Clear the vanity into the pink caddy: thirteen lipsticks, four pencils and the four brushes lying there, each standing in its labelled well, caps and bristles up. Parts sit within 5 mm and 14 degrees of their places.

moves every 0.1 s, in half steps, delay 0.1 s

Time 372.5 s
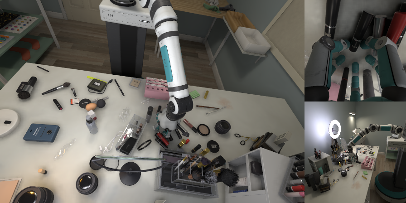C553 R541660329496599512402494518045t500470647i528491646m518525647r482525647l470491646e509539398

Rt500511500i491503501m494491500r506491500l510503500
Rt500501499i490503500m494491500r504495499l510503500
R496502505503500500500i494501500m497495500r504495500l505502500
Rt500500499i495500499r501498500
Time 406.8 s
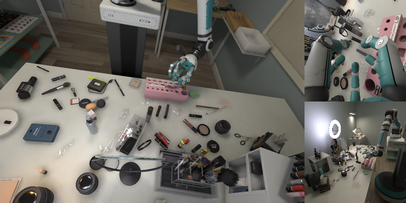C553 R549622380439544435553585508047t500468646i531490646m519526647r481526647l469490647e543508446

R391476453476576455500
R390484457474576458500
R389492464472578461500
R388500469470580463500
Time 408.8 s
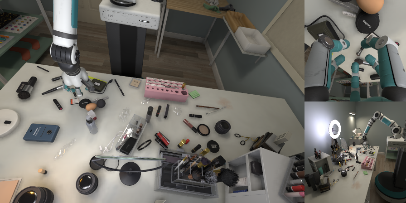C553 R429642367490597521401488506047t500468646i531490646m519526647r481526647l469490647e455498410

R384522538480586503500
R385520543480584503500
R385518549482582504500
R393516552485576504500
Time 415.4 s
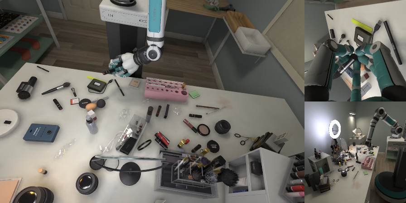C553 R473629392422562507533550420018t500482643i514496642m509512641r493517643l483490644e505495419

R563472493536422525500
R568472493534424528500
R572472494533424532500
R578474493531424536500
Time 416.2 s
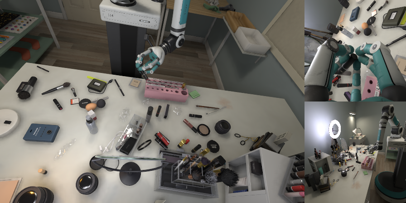C553 R506618387431536437535593515018t500482643i514496642m509512641r493517643l483490644e530496440

R591498506523430550500
R591506506523430552500
R586516505522432554500
R582526507521434556500
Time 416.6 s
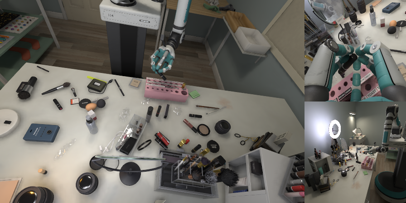C553 R528617387460529413483591538018t500482643i514496642m509512641r493517643l483490644e537498449

R582532511518434559500
R580536517514434561500
R578538526511436558500
R576538532506440555500
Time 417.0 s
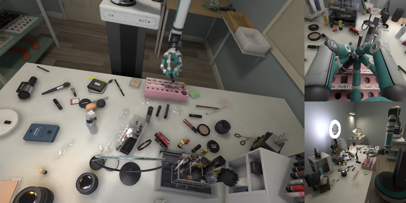C553 R548624389493531405428565526018t500482643i514496642m509512641r493517643l483490644e542503452

R566532532503450542500
R551528529503466530500
R530526520501482516500
R513526512
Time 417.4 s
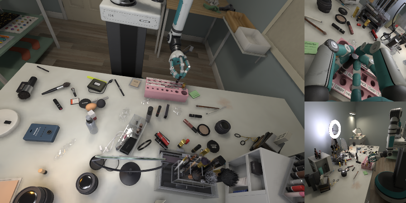C553 R564632396517536408407535497018t500482643i514496642m509512641r493517643l483490644e547508456

R502516507
hold
hold
hold
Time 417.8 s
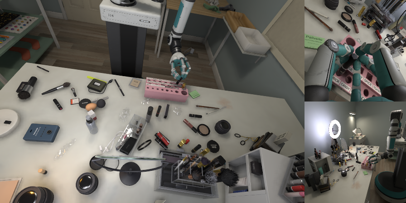C553 R566636398519536409406533494018t500482643i514496642m509512641r493517643l483490644e549512457

hold
hold
R496498499
hold
hold
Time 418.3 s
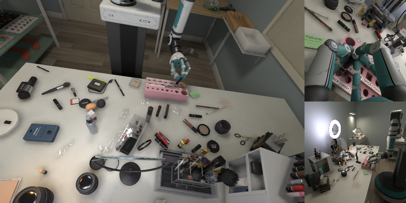C553 R566636398519536409406534494018t500482643i514496642m509512641r493517643l483490644e549511457

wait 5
R499512502506500499500
R499524502508500499500
R498518496506500499500
R498510493
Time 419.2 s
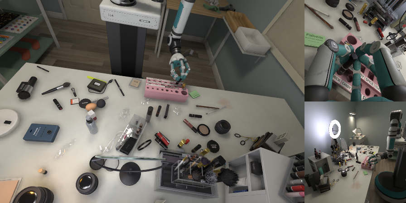C553 R566638398519539410406534495018t500482643i514496642m509512641r493517643l483490644e549512456

R498506493
R498506496
R500508500
R499512504
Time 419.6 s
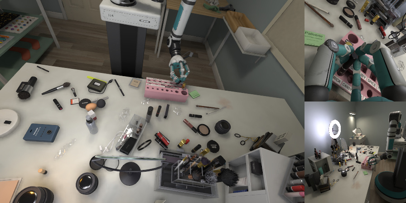C553 R566641397519540410406534495018t500482643i514496642m509512641r493517643l483490644e550514455

R497510510
R494506515
R493504520
R494504521
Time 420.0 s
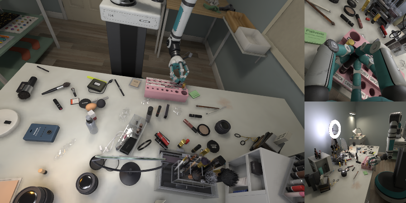C553 R566643399519540410406534495017t500482643i514496642m509512641r494516643l485489643e551516456

R495508516
R497514508
R498512503
hold
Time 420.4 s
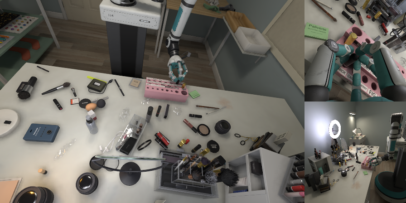C553 R565645402519540410406534495017t500482643i514496642m509512641r494516643l484490643e553518458

hold
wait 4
Rr499496498l503504498
Rt500498500i503499501m501502501r497499499l500503499
Rt500492502i510497503m506508504r493504502l493501502
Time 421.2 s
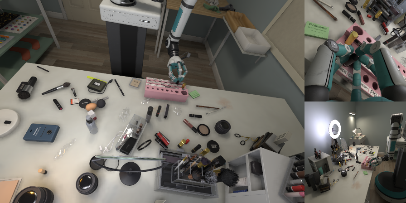C553 R565645402519540410406534495017t500482643i514496642m509512641r494516643l484489643e553519458

Rt500489503i514495505m509512505r490508504l488499504
Rt500490503i512496504r490508504l488500504
Rr492506503l490501502
Rm502503501r496502501l496501501
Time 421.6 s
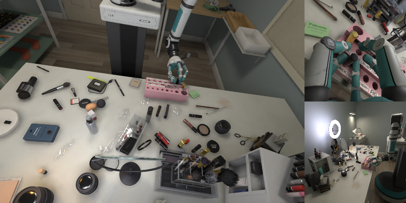C553 R565646402519540410406534495039t500472646i526492646m516522646r485523646l475489646e553519458

Rr499500500l499501500
hold
hold
R496484515
R490468527
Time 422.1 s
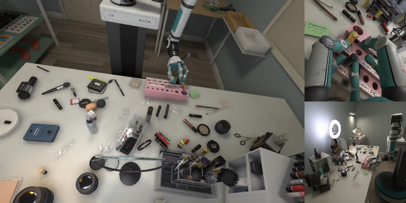C553 R565645402519540410406534495045t500469647i528491647m518524647r482525647l471490647e553519458

R478454523
R468446509501502498500t500499500i502500500m501501500r500501500l499500500
R456442489504508495500
R442442471506516489500
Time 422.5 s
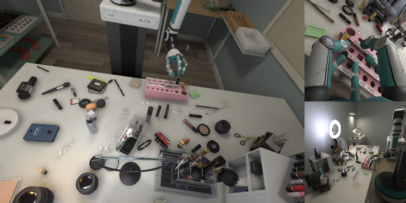C553 R560635406518540410406535497046t500469647i529491647m518525647r482525647l470490647e549510462

R433456449512538477500
R429472434518558463500
R433484432519568454500
R437494437519572452500
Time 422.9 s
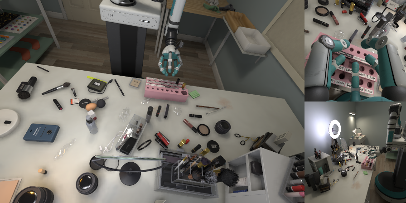C553 R543627392495550414426556537047t500468647i530491647m519525647r482525647l470490647e534494451

R429500441516576452500
R417506445512580457500
R405510451510582463500
R395514456508582466500
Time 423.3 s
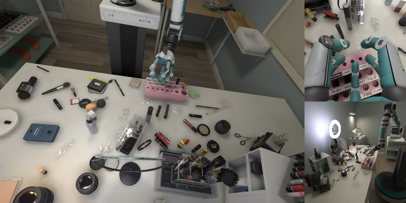C553 R524629380467565432482566573047t500468647i530491647m519525647r482525647l470490647e523490440

R390518463504584468500
R390520470503584470500
R391520478503584470500
R391522485502586471500
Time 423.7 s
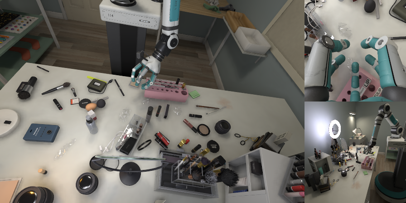C553 R502633374451576458538562569047t500468647i530491647m519525647r482525647l470490647e513490430

R393522489499586472500
R398522493498586473500
R401522495495586474500
R402522494493584472500
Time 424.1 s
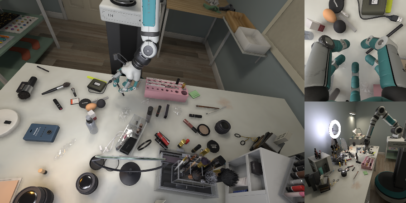C553 R479639372452587492584548526047t500468647i530491647m519525647r482525647l470490647e497491419

R403520492492584474500
R402518491489586474500
R398516489485586476500
R395514486484584478500
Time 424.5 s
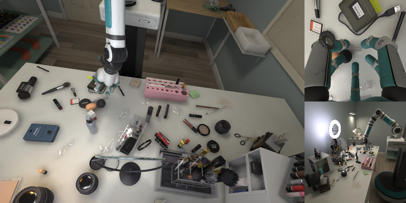C553 R458644370473596510588529463047t500468647i530491647m519525647r482525647l470490647e477493412

R389510484481584478500
R382508484479582482500
R384504488481572486500
R395502493483560490500
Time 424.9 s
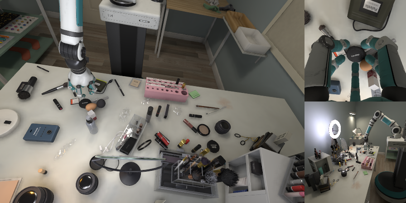C553 R434647366494600507551509414047t500468647i530491647m519525647r482525647l470490647e455496412

R420502497489540494500
R446502499494520498500
R473502500
hold
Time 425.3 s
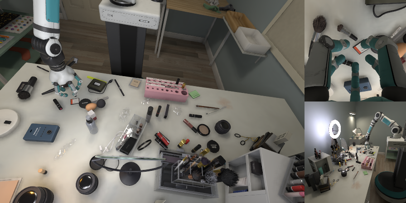C553 R418647365500600500527500404047t500468647i530491647m519525647r482525647l470490647e443499415

R500498503
hold
hold
R502498501
R503498502
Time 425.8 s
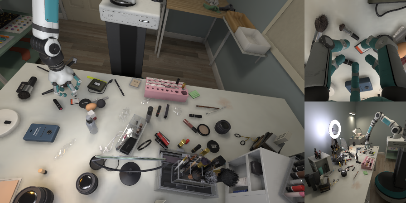C553 R417647365499600500527500404047t500468647i530491647m519525647r482525647l470490647e442499415

R503498502
hold
hold
R501512526498504499500
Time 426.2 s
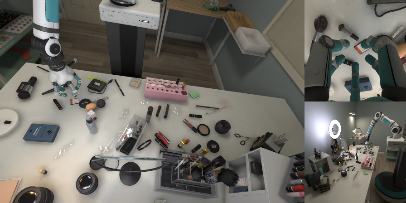C553 R418647365499600500527500404047t500468647i530491647m519525647r482525647l470490647e442499415

R501526548498506499500
R501536546498506499500
R502544531500506500500
R501548518
